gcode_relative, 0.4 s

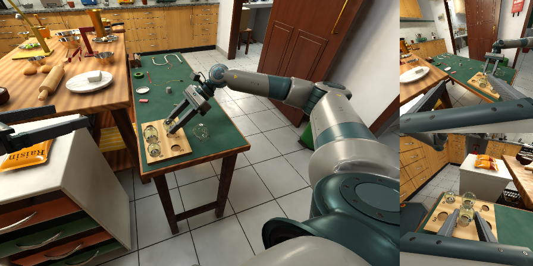R 600 -221 60, 11 78 -62, 99 -14 0, 49. L 611 54 217, 47 -82 -33, -86 -51 4, 128. Camera 124 -46 489, 61 -40 -69, -55 -84 0

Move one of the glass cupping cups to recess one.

T1 G91 G1 X0.3 Y-0.6 Z-2.6 A0.0 B0.0 C0.0 S42.7
T2 G91 G1 X0.1 Y-0.1 Z0.0
